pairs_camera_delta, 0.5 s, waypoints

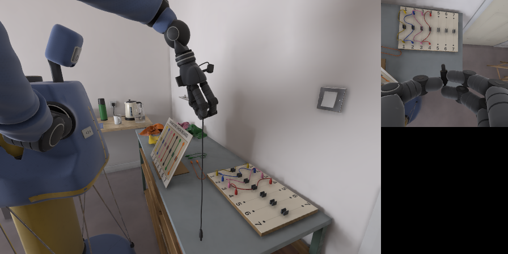R 49 -33 598, 33 90 27, 34 15 -93, 1, tips 0 -15 158, 15 13 160, -15 5 159. Base. Camera 566, -1 -96 -29

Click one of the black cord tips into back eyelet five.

position x=+1 y=-1 z=+1 grip=-1 thumb thumb_x=+0 thumb_y=+1 thumb_z=-1 index index_x=+0 index_y=-2 index_z=-1 middle middle_x=+0 middle_y=+0 middle_z=+0 | base forward=+0 left=+0 turn_left=+0.0
